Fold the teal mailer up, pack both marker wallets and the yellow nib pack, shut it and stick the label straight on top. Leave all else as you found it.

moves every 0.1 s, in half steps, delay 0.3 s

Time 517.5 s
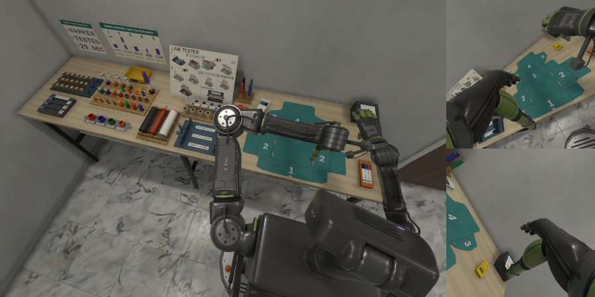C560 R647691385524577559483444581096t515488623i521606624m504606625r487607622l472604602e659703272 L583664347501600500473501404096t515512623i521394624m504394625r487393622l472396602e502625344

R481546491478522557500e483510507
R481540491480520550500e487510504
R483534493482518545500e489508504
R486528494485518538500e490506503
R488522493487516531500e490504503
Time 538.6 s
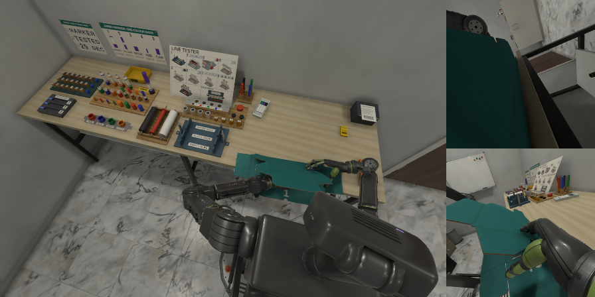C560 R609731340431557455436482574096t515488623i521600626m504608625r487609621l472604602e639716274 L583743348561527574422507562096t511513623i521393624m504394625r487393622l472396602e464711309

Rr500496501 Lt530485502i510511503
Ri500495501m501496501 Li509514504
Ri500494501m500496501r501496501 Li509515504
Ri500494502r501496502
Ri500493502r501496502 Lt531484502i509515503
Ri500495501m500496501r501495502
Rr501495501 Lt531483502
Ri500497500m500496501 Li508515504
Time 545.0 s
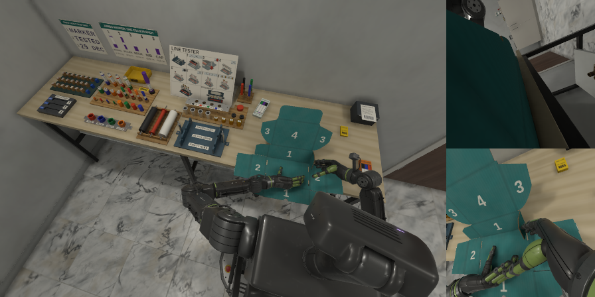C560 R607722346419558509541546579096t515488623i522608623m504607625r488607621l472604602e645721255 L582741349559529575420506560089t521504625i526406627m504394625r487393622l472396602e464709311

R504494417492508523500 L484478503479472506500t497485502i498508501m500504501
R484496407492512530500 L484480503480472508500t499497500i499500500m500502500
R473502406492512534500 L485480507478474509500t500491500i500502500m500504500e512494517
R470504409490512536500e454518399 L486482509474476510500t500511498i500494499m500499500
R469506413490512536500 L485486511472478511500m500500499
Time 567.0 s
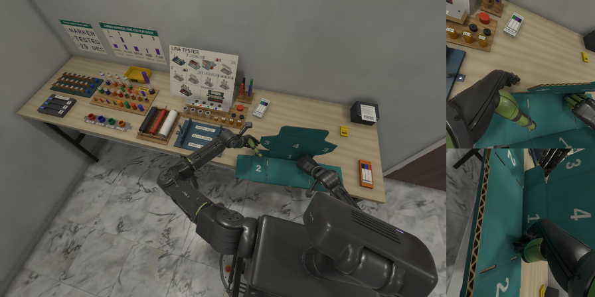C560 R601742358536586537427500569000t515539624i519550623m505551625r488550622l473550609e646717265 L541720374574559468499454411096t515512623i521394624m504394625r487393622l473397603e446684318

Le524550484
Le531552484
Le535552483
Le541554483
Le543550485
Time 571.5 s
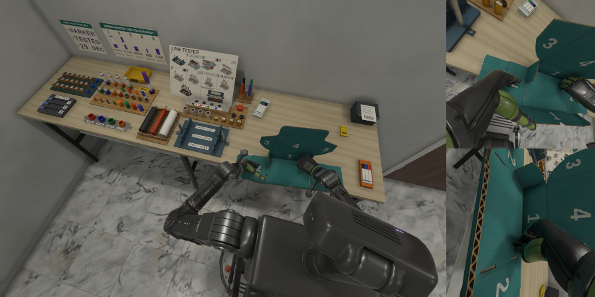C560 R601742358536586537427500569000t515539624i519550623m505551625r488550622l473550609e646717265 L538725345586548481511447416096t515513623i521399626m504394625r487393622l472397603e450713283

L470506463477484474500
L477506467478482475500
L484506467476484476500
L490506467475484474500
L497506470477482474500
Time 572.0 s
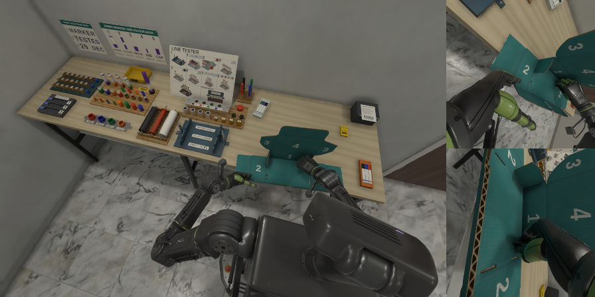C560 R601742358536586537427500569000t515539624i519550623m505551625r488550622l473550609e646717265 L528726333597522489508428432096t515513623i521399626m504394625r487393622l472397603e443707259

L508504470477484474500
L518500471477484474500
L525498473478484475500
L526498477478484477500
L519500488485490486500
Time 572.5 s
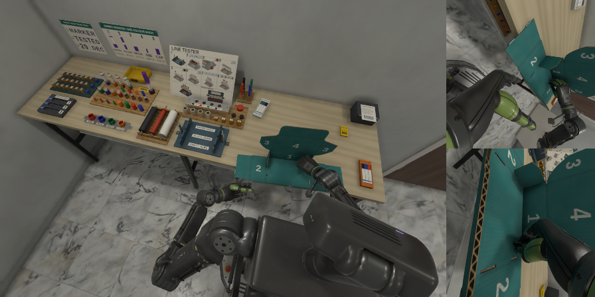C560 R601742358536586537427500569000t515539624i519550623m505551625r488550622l473550609e646717265 L527726325600496503498414450096t515513623i521399626m504394625r487393622l472397603e447705242

hold
hold
L501500504
hold
hold
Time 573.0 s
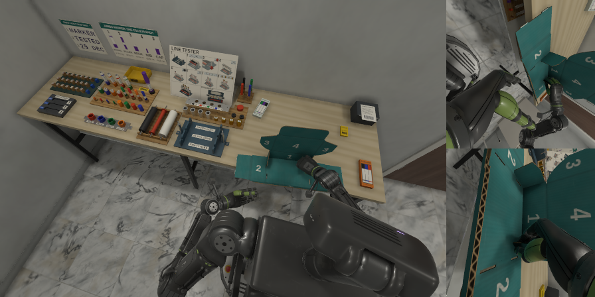C560 R601742358536586537427500568000t515539624i519550623m505551625r488550622l473550609e646717266 L531725320598483514489409460096t515513623i521399626m504394625r487393622l472397603e454706233

L501500504
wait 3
L510494524
L518488547502502499500
L518486559509510501500
L512484561518516503500
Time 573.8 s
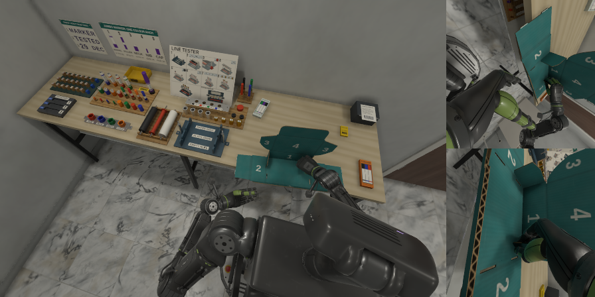C560 R601742358536586537427500569000t515539624i519550623m505551625r488550622l473550609e646717265 L531725321598483514490409460096t515513623i521399626m504394625r487393622l472397603e453706233

L515484554520524504500i500495498
L523486547518530505500i501494498
L530488537516532505500i502493498
L534490529519532507500
L537488520521530506500i502495498
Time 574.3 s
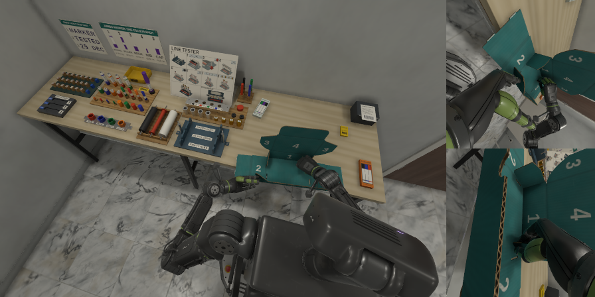C560 R601742358536586537427500569000t515539624i519550623m505551625r488550622l473550609e646717265 L535721335599484497485414451096t515513623i520398625m504394625r487393622l472397603e451713253

L541486512519530507500
L541486504518530511500
L542486500519530513500i499502501
L541486491519528513500i499503501
L540490488519528513500
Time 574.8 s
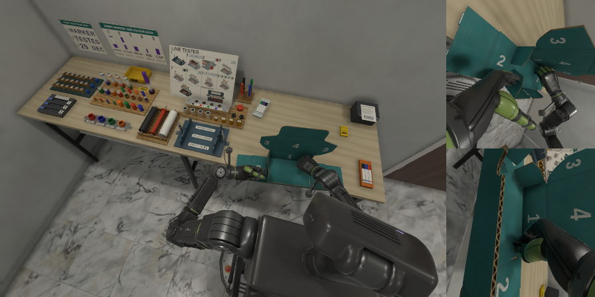C560 R601742358536586537427500569000t515539624i519550623m505551625r488550622l473550609e646717265 L545718339594494465474422443096t515513623i522391623m504394625r487393622l472397603e452716276

L538494482519528515500i500502501
L534498481517526516500
L521500487511516509500
L508500498502504501500
L492500507492492494500
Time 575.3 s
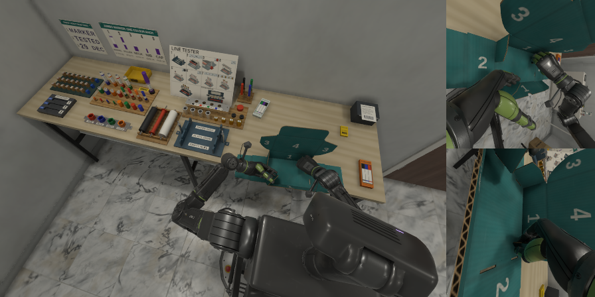C560 R601742358536586537427500569000t515539624i519550623m505551625r488550622l473550609e646717265 L554716334580515442468429437096t515512623i521394624m504394625r487393622l472397603e456715292

L477500515486482490500
L471502515484476488500r500501500
L470502511482476489500
L468504506484476488500
L468506504484476488500
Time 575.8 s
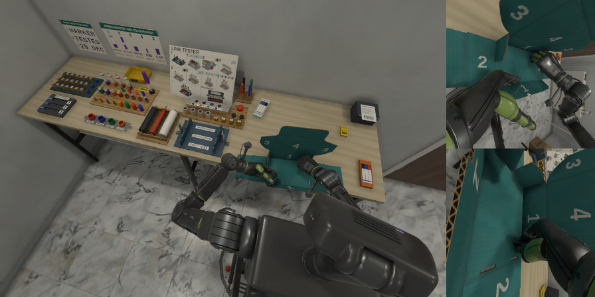C560 R601742358536586537427500569000t515539624i519550623m505551625r488550622l473550609e646717265 L552716335583511446469428438096t515512623i521394624m504394625r487393622l472397603e456715292

L466508498484476488500
L465510494484474490500
L462514491485474492500r500499500
L460514487484478495500e491490430
L475508493489486497500
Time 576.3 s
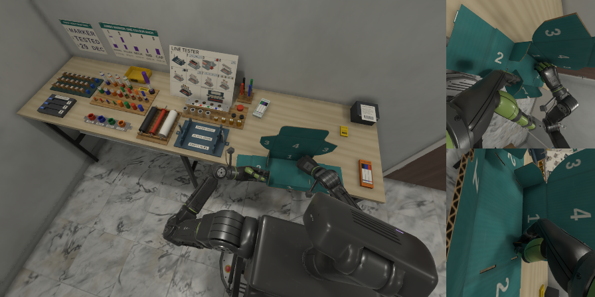C560 R601742358536586537427500569000t515539624i519550623m505551625r488550622l473550609e646717265 L543717336594494466474422443096t515512623i521394624m504394625r488394622l472397603e450714277

hold
L503502503
hold
L498502501t500495501i500505501m500505500r500505500l500504502
L477514494508496500500
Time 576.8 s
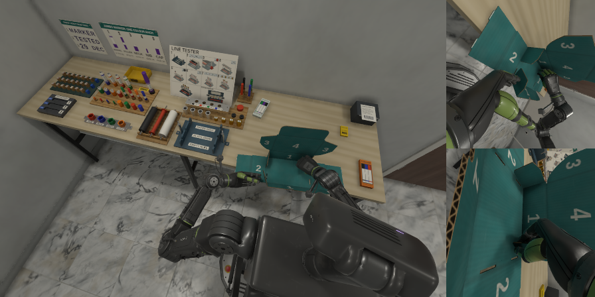C560 R601742358536586537427500569000t515539624i519550623m505551625r488550622l473550609e646717265 L536719334597488480479418447096t515512623i521394624m504394625r487393622l472397603e448712263

L455532489517492501500t500493501i500507501m500505500r500505500l500505502
L447556483523488501500t500494500i500505500m500505500r500505500
L446576481530484501500m500505500r500505500
L450580482532482501500t500493501i500502500m500502500
L459576488530482501500t499500500i500499500m500502500
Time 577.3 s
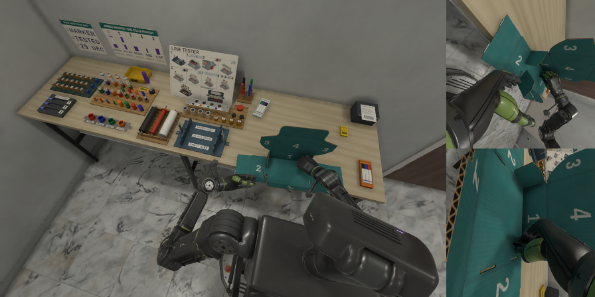C560 R601742358536586537427500569000t515539624i519550623m505551625r488550622l473550609e646717265 L529724332598490483482423439090t515506624i521402626m504399625r488398622l473405607e448711256

L475556506521488502500t500501500i500499500m500501500
L492534528513494500500
L505514542506498500500t500501500
L512498545504498501500
L508486527513498502500
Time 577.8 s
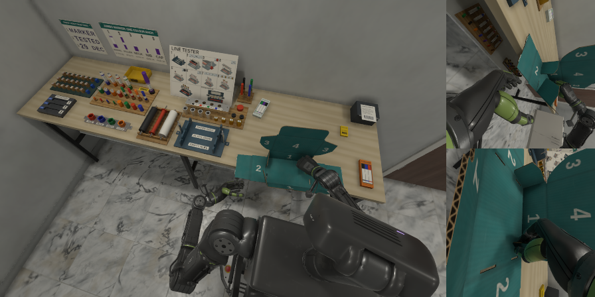C560 R601742358536586538427500569000t515539624i519550623m505551625r488550622l473550609e646717265 L518743330600493495492440420083t515502624i521403626m504404625r488403622l473406607e460714238

L506480506524496503500
L505480496532494503500
L507484496535494504500
L508484498537494503500i500501500
L508484498536494501500e536508481
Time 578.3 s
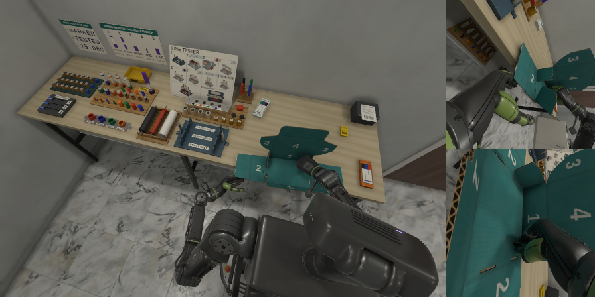C560 R601742358536586537427500569000t515539624i519550623m505551625r488550622l473550609e646717265 L519741336600495497495453412084t515503624i521403625m504404625r488403622l473406607e464718242

L510486499536494501500i500502500e517502486
L512490498537494503500e505498490
L513490500537494503500i501502500e506500494
L513490500536494501500e510502497
L513492500536494501500e511504501
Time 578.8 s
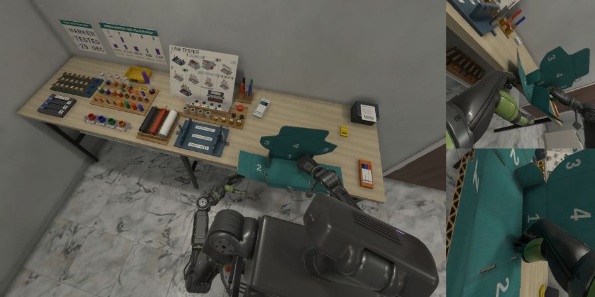C560 R601742358536586537427500569000t515539624i519550623m505551625r488550622l473550609e646717265 L521737335600498502501486401084t515503624i520403625m504404625r488403622l473406607e473720237

L515494502539494503500e509506503
L516494504539494503500i501501501e509508508
L516494504537494503500e519512509
L516494504537494503500e536516510
L516492505537494503500e543518512
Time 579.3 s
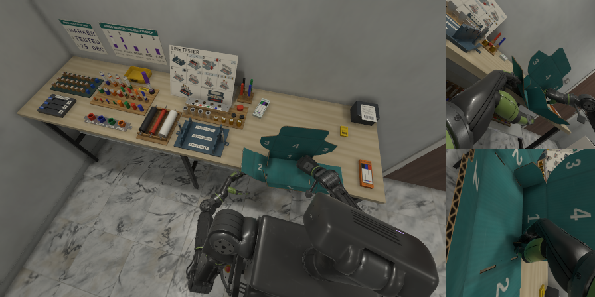C560 R601742358536586537427500569000t515539624i519550623m505551625r488550622l473550609e646717265 L524735335600500507507521402084t515503624i520404625m504404625r488403622l473406607e475721237

L521492506537494503500i502501500e543518516
L525490507536494501500i502500500e539516517
L530484503530496501500e533512513
L536480501521498502500
L544474499
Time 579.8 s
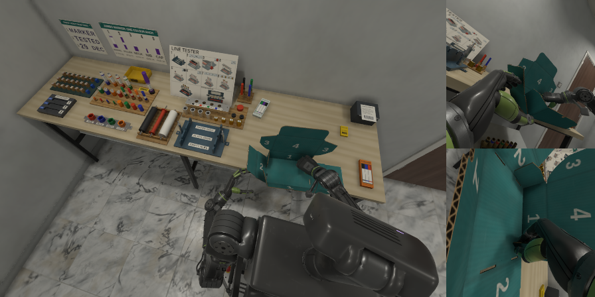C560 R601742358536586537427500569000t515539624i519550623m505551625r488550622l473550609e646717265 L528733336599499513511553416083t515503624i521405626m504404625r488403622l473406607e484725240

L551472497502500501500i500499500e511496488
L553478496e499496490
L550486499500500500500e503498495
L544494505i499500499
L534498517
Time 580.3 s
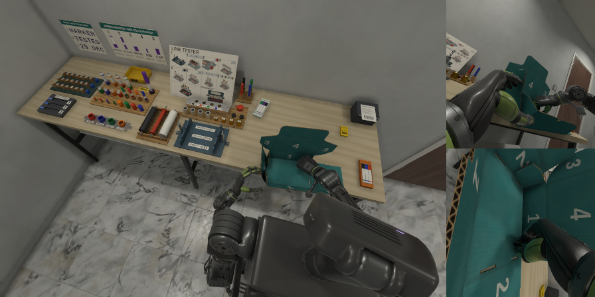C560 R601742358536586537427500568000t515539624i519550623m505551625r488550622l473550609e646717265 L540727335599498514512564424084t515503624i522404626m504404625r488403622l473406607e491727241

L521498529i499499499
L512496540
L510496545
L509498541i500500501
L504498528
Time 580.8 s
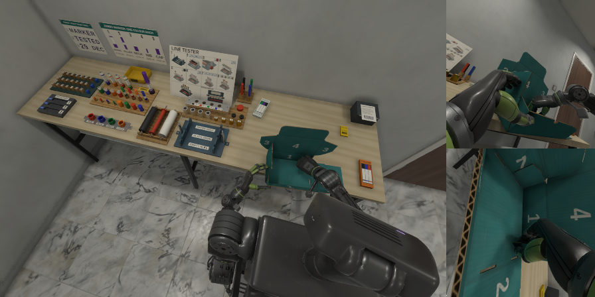C560 R601742358536586538427500568000t515539624i519550623m505551625r488550622l473550609e645717265 L548725339599498514512564425085t515503624i521404625m504404625r488403622l473406607e494728243

hold
Lt497498500i500501500
hold
L503500503501500504500
L505496503503500516500t496497500e465496500
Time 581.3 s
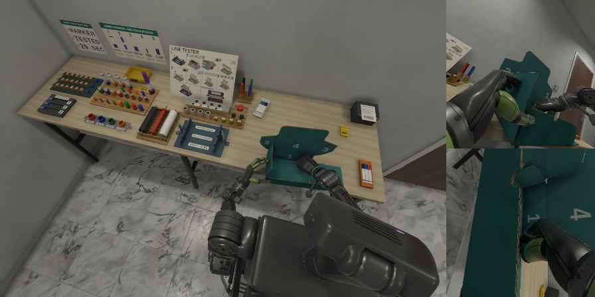C560 R601742358536586538427500568000t515539624i519550623m505551625r488550622l473550609e646717265 L549724345599498514512564424085t517504624i521403626m504404625r488403622l473406607e494730250

L509490503505500530500
L511488503505500536500
L513488500505498536500
L516490499507500538500t497497501i501501500
L519492500505500538500e418482533
L520494502505500538500e406474550
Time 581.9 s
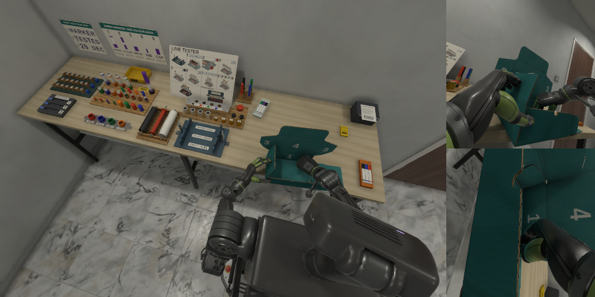C560 R601742358536586538427500568000t515539624i519550623m505551625r488550622l473550609e646717265 L551723345598516515500567426085t515504624i521404625m504404625r488403622l473406607e485728251

L519496500505502538500t499496500e403464567
R505534494494500500500 L519498500504502534500e431470561
L519498500505500530500i500499500e491496524
L519498500507500529500e538520493
L519502500506500534500t500496501
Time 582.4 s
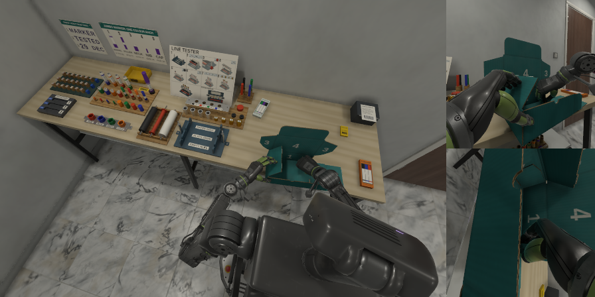C560 R601742358536586537427500569000t515539624i519550623m505551625r488550622l473550609e646717265 L554722344586548517476567430085t514504624i521405625m504403625r488403622l473406607e462722261

L520506502505500538500
L518508503504500539500t501496501
L516510504504500539500
L518512503506500540500
L517514501506500540500
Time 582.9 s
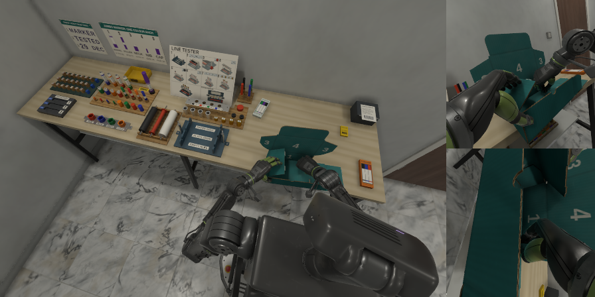C560 R601742358536585538427500568000t515539624i519550623m505551625r488550622l473550609e646717265 L557722344568570521457561434085t514503624i521404625m504403625r488403622l473406607e469726263

L515516502504500539500
L513518502504500539500
L513520502504502539500
L511524503504502539500e520502546
L509526501504502541500t498498500e513500548
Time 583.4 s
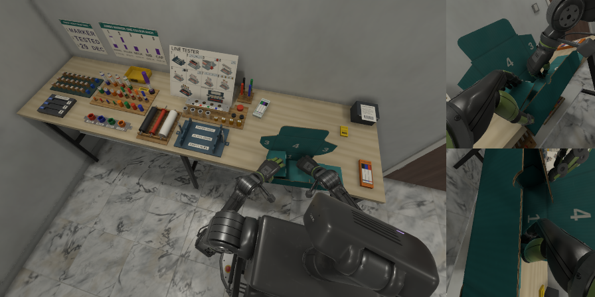C560 R601742358536585538427500568000t515539624i519550623m505551625r488550622l473550609e646717265 L560725344539588525439546436083t516502625i521404625m504403625r488403622l473406607e481730269

L504528501504504539500
L501526502502508533500m500501501
L494522500499516523500t497499500
L486516496491526513500
L480512498488534508500t497500500m501503500
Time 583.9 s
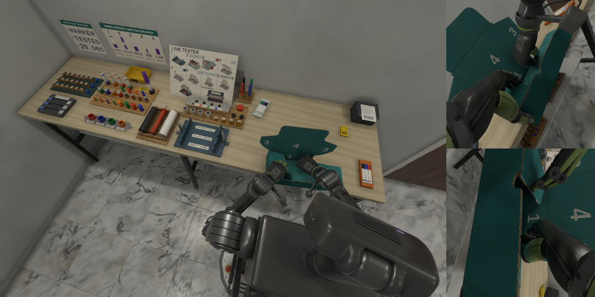C560 R601742358536586538427500568000t515539624i519550623m505551625r488550622l473550609e646717265 L561730343507595529426524438083t516501625i521404625m504403625r488403622l473406607e487731280

L480508502485536507500
L481504508485536505500t501502500m501504500l499497499
L483502512487534504500m500504500
L483502514487534504500
L487500519485536505500m500505500
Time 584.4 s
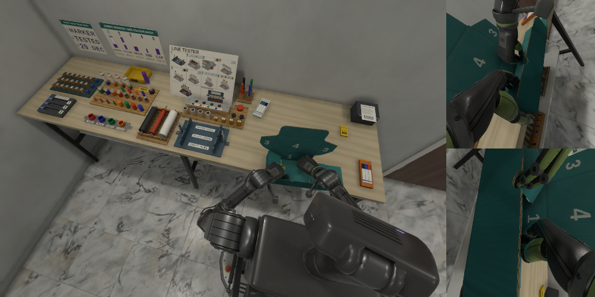C560 R601742358536586538427500568000t515539624i519550623m505551625r488550622l473550609e646717265 L557734342500597523410510457083t513501625i521404625m504402626r488403622l473406607e480727289

L491500524485536505500
L492500528487534504500
L493498531487534504500
L497498537489534504500m499504500
L500502534495528504500t501498500i500502500m499502500r500506500l500505502
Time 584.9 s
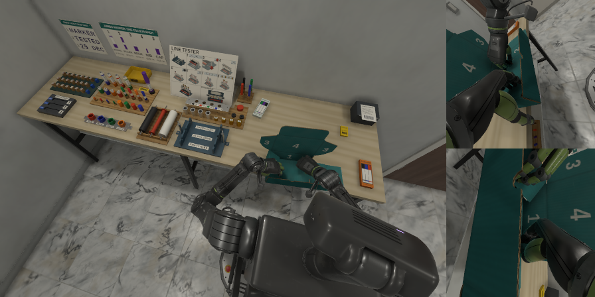C560 R601742358536586538427500568000t515539624i519550623m505551625r488550622l473550609e646717265 L553734345502599510401503489084t515503625i521404625m505403625r488403622l472403606e474720302

L501506525509514501500t501493501i500505501m499502500
L503510518522502497500
L503510518526498496500t500494500i499505500m500502500r500503500l500502501e492512480
L503510516526498496500t500497500i499504500m500502500
L503512518526500496500t500498500i499505500m500502500r500502500
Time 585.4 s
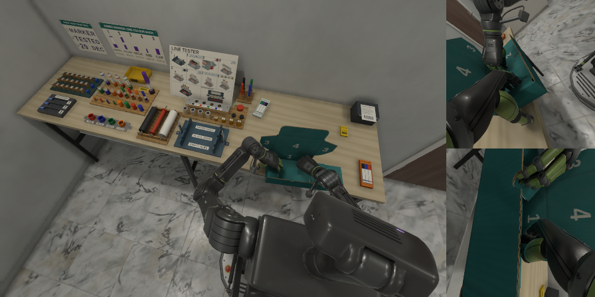C560 R601742358535586538427500568000t515539624i519550623m505551625r488550622l473550609e646717265 L552734353501600505401500515081t515500625i521404625m504404625r488407622l472407608e477715313

L503512518527500498500t500497500i500506501m500503500r500503500l500503501
L503512516527500498500
L503512516524500497500m500502500r500502500
L505512515524500497500t500498500i500505500m500502500r500502500l500502500
L505510517526500496500t500498500m500502500r500502500
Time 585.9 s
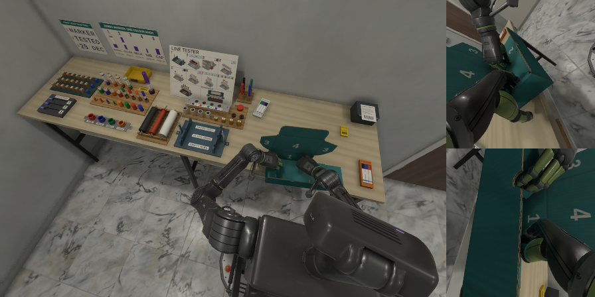C560 R601742358536586538427500568000t515539624i519550623m505551625r488550622l473550609e646717265 L553736358505595530401500515071t515494625i521407625m504408625r488411622l472409609e474717307

L503512518526500496500t500498500i500505500m500502500r500502500l500502500
L502510514520498496500t500497500m500502500r500502500
Li499504500m500502500r500502500l500502500
L501502504502500501500t500497499i499505500m500503500r500503500l500502500
Lt500496499i500506500m500503500l500502500
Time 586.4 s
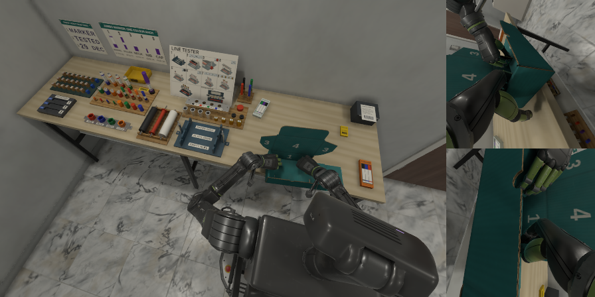C560 R601742358536586538427500568000t515539624i519550623m505551625r488550622l473550609e646717265 L554739363508585552401500515064t515491625i521411626m504411625r488414622l472413609e471719301

L501500504500500500500t500494499i500508500m500504500r500503500l500503500
Lt500492499i500509499m500505499r500504500l500504500
Lt500491499i500510499m500506499r500505500l500504500
Lt500491499i500510499m500507500r500506500l500505500
Lt500491499i500511500m500507500r500506500l500505500
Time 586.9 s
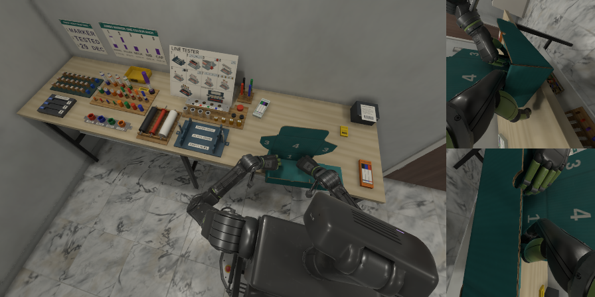C560 R601742358536586538427500568000t515539624i519550623m505551625r488550622l473550609e646717265 L554739363508583556401500515055t515485624i521415626m504415625r488418622l472417609e470720300

Lt499507501i500502501m500502501r500499500l500499500
Lt500505501m500499500r500502500l500502500
Lt500507501i500503500m500501501r500499500l500499500
Lt500499500i500503499m500501500r500504500l500504500
L501502502t500490499i499507499m500503500
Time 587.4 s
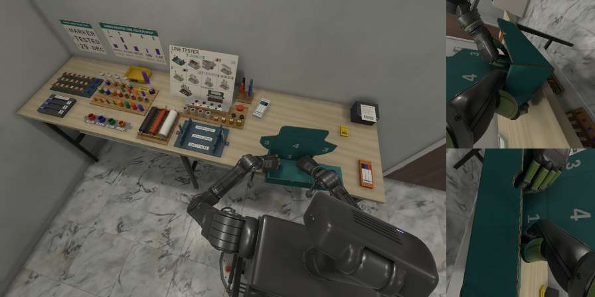C560 R601742358535586538427500568000t515539624i519550623m505551625r488550622l473550609e646717265 L554739363508583556401500515036t515474623i521422626m504424625r488425622l472423609e470720300

Lt501481496i499511498m500505499
Lt502478494i499514498m500506499
Lt501486496
Lt501494498i500510498m500503499
Lt501488495i500513497m500504498
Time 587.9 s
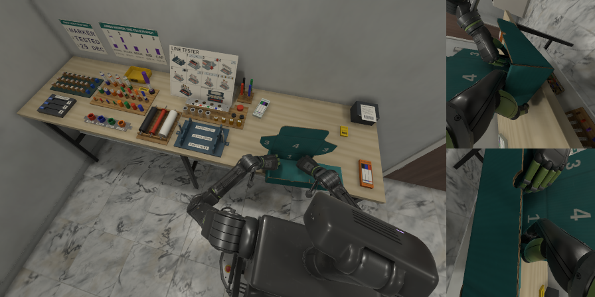C560 R601742358535586538427500568000t515539624i519550623m505551625r488550622l473550609e646717265 L554739363508583556401500515032t515471623i521423625m504425625r488428622l472426609e470720300

Lt502484494i500515497m500505498
Lt502481492i500517496m500506498
hold
Lt502477490i499522495m500510498r500505500l500505500
Lm500511498l500506500
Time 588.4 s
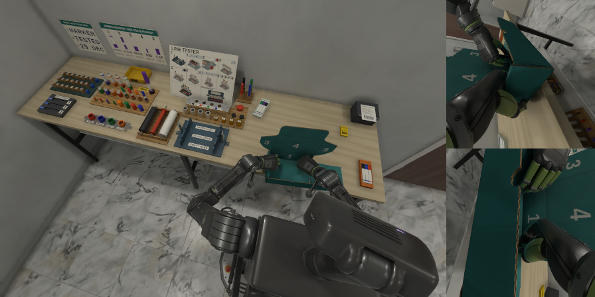C560 R601742358535586538427500568000t515539624i519550623m505551625r488550622l473550609e646717265 L554739363508583556401500515022t516464621i521426625m504428624r488428622l472426609e470720300

Lt502477490r500505500
Lt503476489i500519495m501509498r500504500l500504500
Lt503476489r500504500l500504500
Lt503476489m500506499r500504500l501504500
Lt503477489i500512496m500505499r500504500l501504500
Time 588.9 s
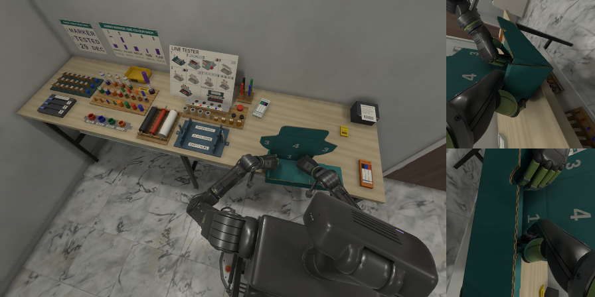C560 R601742358536585538427500568000t515539624i519550623m505551625r488550622l473550609e646717265 L553740363508583556401500515012t516461621i520434624m504434624r488433622l472431609e470720300

Lt503476488i499512496m500505499r500503500
Li499513496m500506499r500505498l500503500
Lt503475488r500505498
Lm500506498
Lt504475487m500505498r500503499
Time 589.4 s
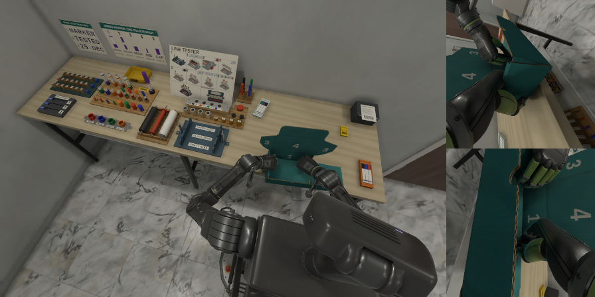C560 R601742358536585538427501568000t515539624i519550623m505551625r488550622l473550609e646717265 L553740364508583556401499514004t516458621i520439624m504438624r488438622l473438610e470720300

hold
L509504501502500499500t503480491i500510497m500504499
L511510501508500498500t502484493i500507498m500502499
L511518501513502496500t502486494i500506498r501502499
L509524501513502496500t501487495i500504499m500501500
L509528501510502499500t501488496i500506498m500502499
L508528500508502500500t501488496r500501500
L506528500t501488495i500505498
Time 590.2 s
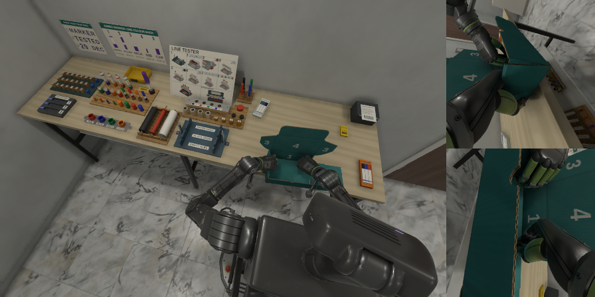C560 R601742358536585538427501568000t515539624i519550624m505551625r488550622l473550609e646717265 L553740364509579560401500515005t516459622i521440624m504439624r487439621l473439610e469720298

Lt501488496i500504499
hold
Lt501488496i499503499r500501500
hold
Lt501488496
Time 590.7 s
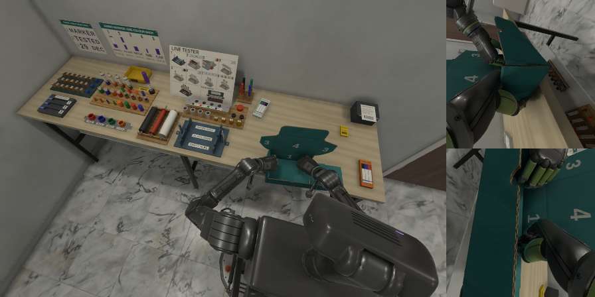C560 R601742358536585538427500568000t515539624i519550624m505551625r488550622l473550609e646717265 L554740364510578562401501514005t516462623i521442624m504440624r488440621l473439610e469721297

hold
R505528494t502520492i501491496m500495497r500497499l500499500 L504522501t502481492i500507497m500502499r500502499
R506518494492498500500t500502500i500499500m500499500r500499500l500499500 L504516501t503472486i500512495m501505498r500503499
R508506493492494500500t500498500i500502500m500502500r500502500l500502500 L504508501t504471486
R508494493494490502500t500496500i499504500m500504500r500504500l501503500 L506498500t504471485i499513495m500506498l500502500e502504487
R510482493496486501500t500492499i500510500m500511500r500512500l500511500 L506494500t502483493i499508497m500503499r500502499l500501500e503504489
R512472492499478502500t500488499i501515501r501514500l498518500 L504496499t500499500i500501500m500501500r500501500l500499500
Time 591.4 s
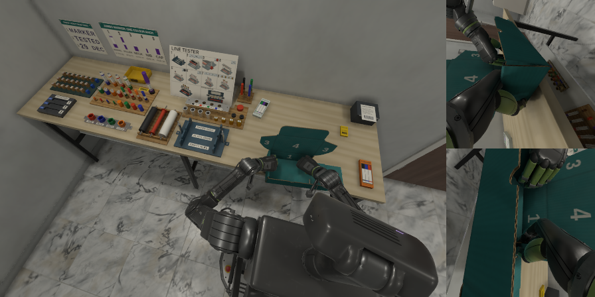C560 R601742357535586537426501568000t515538624i519551624m506551625r487550622l473550610e646717266 L554740364510578562401500515004t516461622i521442624m504441623r488441621l473439610e469720297

R512468492501472502500t500489500i501511501m499508500r501510499l499515500 Lt500503500i501499500m500498500r500498500l500497500
R512464492501472502500t500494500i501506501m499506500r500507500 Lt500505500i500497500m500496500r500496500l500495500
R512460492501474502500t500500501i502502501l501504500 Lt500510500i500492500m500491500r500490500l500491500
R511452495501474502500t500503500 Lt500513501i500489501m500492501r500491500l501491500
R511446496500476500500t500503500r500501500 L499484496t499510501i500493501l500493500
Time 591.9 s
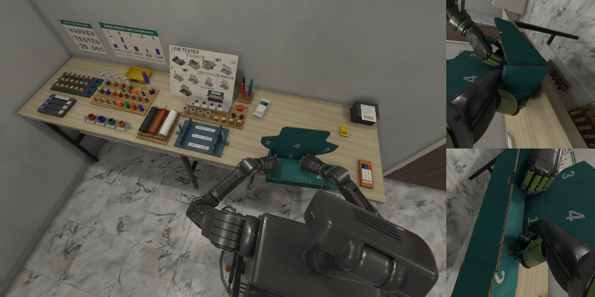C560 R604737356528587540416502554024t515525624i519565625m505563625r488564622l472566610e654711266 L555739364510576564401500515007t516462623i521441624m504440624r488440621l473438610e469721296

R510442499500478500500 L498454494m500497501r500497500
R508450498501484502500 L498430492
R503474497 L499424490
R501494498500498500500 L505430490496500501500i500499500
L516442491488500502500e534494544
